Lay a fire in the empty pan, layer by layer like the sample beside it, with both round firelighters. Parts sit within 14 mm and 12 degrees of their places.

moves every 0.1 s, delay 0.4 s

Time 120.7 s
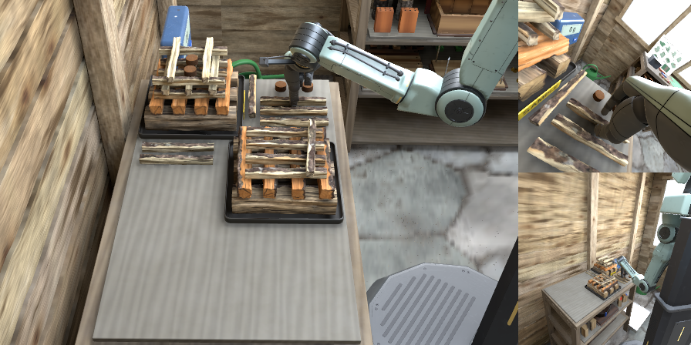C544 R522747581500600500500500600011t520534649i521577650m508552589r487548579e606705524

Rt501508498i501491497m500500497r500501497
Rt501513496i501489496m500499496r500500496
Rm500500496
R500498500i502488497m500500496r500500497
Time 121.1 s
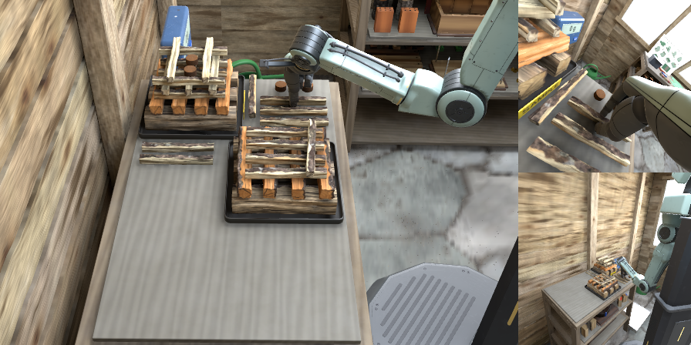C544 R522748581500600500499500600005t520538649i521572651m508552589r487548579e606705524

R500486500500498500500i502488496m500500496r500500497
R499474498500495500500m500500496r500500497
R499469491500490500500m500500496r500501497
R498469484500484500500m500500496r500501497
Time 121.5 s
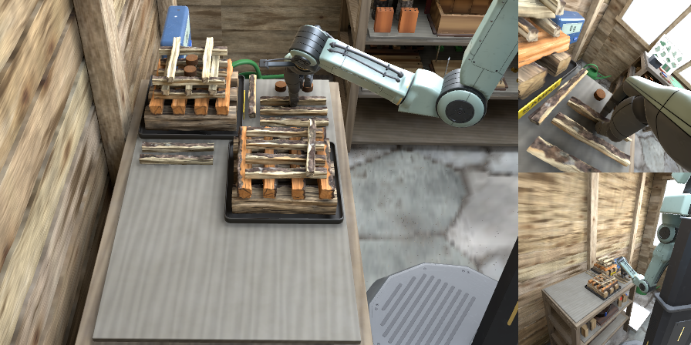C544 R522748581500600500499500600003t519539648i521571650m508552586r487548576e607705524

R498471478500482500500
R497474474500482500500m500501497r500501497
R496478471500481500500
R496480470499481500500
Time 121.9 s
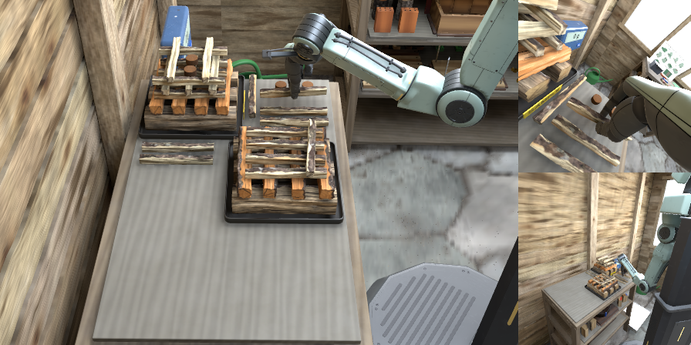C544 R521739579500600500491500600003t519539648i521571650m508552581r487549572e607705523

R496482469499482500500t502511497m500501499r500502499
R496484468499482500500
R496485467499481500500
R496486467499481500500
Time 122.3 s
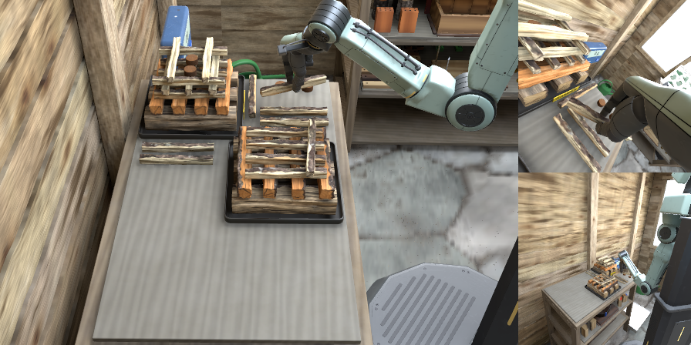C544 R520727568500600501464499593004t519539648i521571650m508553577r486550569e611706521

R495487466500482500500
R495488466500482500500
R495489466499482500500
R496491465499481500500
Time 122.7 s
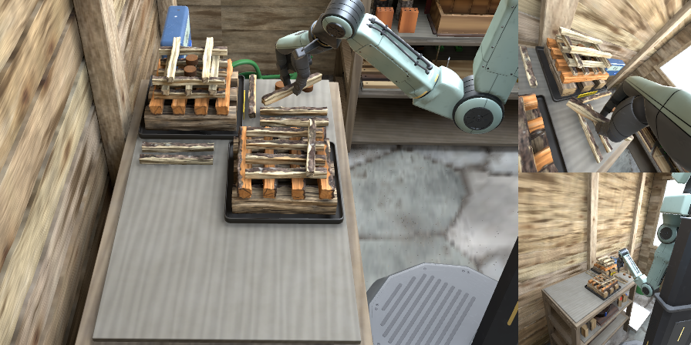C544 R519720554500600500439500579004t519539648i521571650m508554576r486552568e614706520

R496492464499481500500
R495494464499482500500
R495496465499482500500
R495498464499481500500
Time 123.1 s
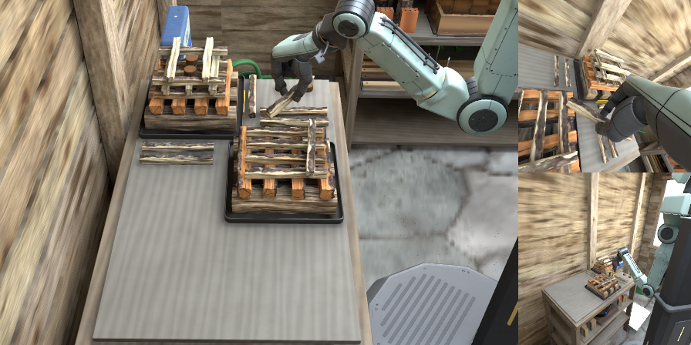C544 R517714539500600501420499559004t519539648i521571650m508554576r486552568e615706519

R495503464499481500500
R495508467499482500500
R497516475499483500500
R498521483499486500500
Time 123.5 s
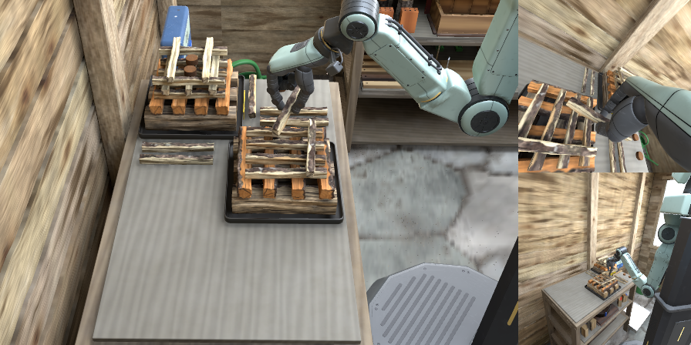C544 R515712523500600501406499534004t519539648i521571650m508554576r486552568e614706518

R499515492499492500500
hold
R500501501499500500500
hold
